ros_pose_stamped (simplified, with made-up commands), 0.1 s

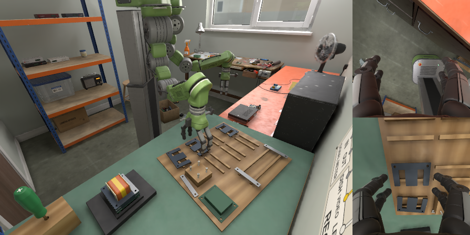R 306 -494 911, 0 0 -100, 75 -66 0, 98, tips 18 -58 147, 18 56 147, -18 56 147, -18 -55 147. L 449 251 846, 0 0 -100, 0 -100 0, 126, tips 18 74 147, 18 -74 147, -18 -74 147, -18 74 147. Base. Camera 349 -1036 1378, -19 82 -54, 98 21 -3
right_pose: {position: {x: 0.3055, y: -0.4937, z: 0.9109}, orientation: {x: -0.911, y: -0.412, z: 0.000, w: 0.002}}
right_gripper: {position: 0.0984}
right_thumb: {thumb_x: 0.0184, thumb_y: -0.0580, thumb_z: 0.1474}
right_index: {index_x: 0.0184, index_y: 0.0564, index_z: 0.1470}
right_middle: {middle_x: -0.0184, middle_y: 0.0563, middle_z: 0.1469}
right_ring: {ring_x: -0.0184, ring_y: -0.0553, ring_z: 0.1474}
left_pose: {position: {x: 0.4494, y: 0.2510, z: 0.8458}, orientation: {x: -1.000, y: 0.000, z: 0.000, w: 0.001}}
left_gripper: {position: 0.1261}
left_thumb: {thumb_x: 0.0184, thumb_y: 0.0740, thumb_z: 0.1466}
left_index: {index_x: 0.0184, index_y: -0.0741, index_z: 0.1465}
left_middle: {middle_x: -0.0184, middle_y: -0.0741, middle_z: 0.1465}
left_ring: {ring_x: -0.0184, ring_y: 0.0741, ring_z: 0.1465}
base: {forward: 0.0000, left: 0.0000, turn_left: 0.000}

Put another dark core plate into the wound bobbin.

right_pose: {position: {x: 0.3052, y: -0.4935, z: 0.9092}, orientation: {x: -0.911, y: -0.412, z: 0.000, w: 0.001}}
right_gripper: {position: 0.1016}
right_thumb: {thumb_x: 0.0184, thumb_y: -0.0592, thumb_z: 0.1465}
right_index: {index_x: 0.0184, index_y: 0.0587, index_z: 0.1465}
right_middle: {middle_x: -0.0184, middle_y: 0.0590, middle_z: 0.1463}
right_ring: {ring_x: -0.0184, ring_y: -0.0590, ring_z: 0.1465}
base: {forward: 0.0001, left: 0.0000, turn_left: 0.000}
